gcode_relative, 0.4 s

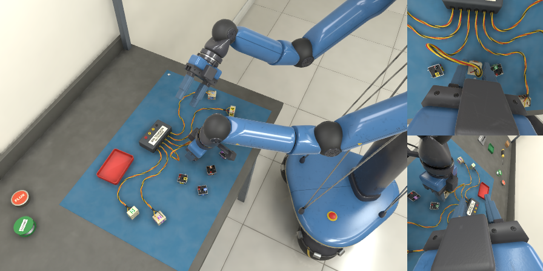R 737 23 203, 55 64 -54, 73 -6 68, 43. L 724 101 30, 26 -26 -93, -70 -72 0, 39. Camera 760 696 1011, -6 -55 -83, -100 10 1

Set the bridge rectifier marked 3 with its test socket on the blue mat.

T2 G91 G1 X-3.8 Y3.1 Z19.1 A-0.1 B-0.2 C0.0 S37.7
